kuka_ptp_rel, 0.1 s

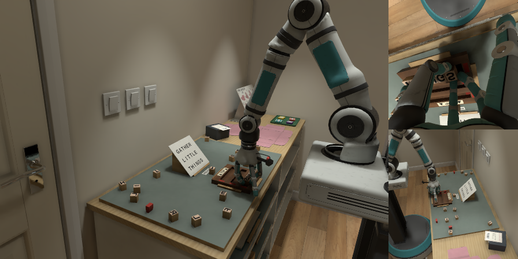R joints 10 23 139 -13 18 -15, 386 -72 52, -1 -7 -100, 95 31 -3, 22, tips 0 -20 147, 106 -35 135, 10 13 146, -12 17 147, -105 -34 135. Torso joints 702. Base. Camera 122 889 566, 45 -84 -30, -88 -48 3

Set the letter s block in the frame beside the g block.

PTP_REL {A1 0.15, A2 0.17, A3 -0.06, A4 -0.09, A5 -0.11, A6 -0.06}
GRIP(7.5)
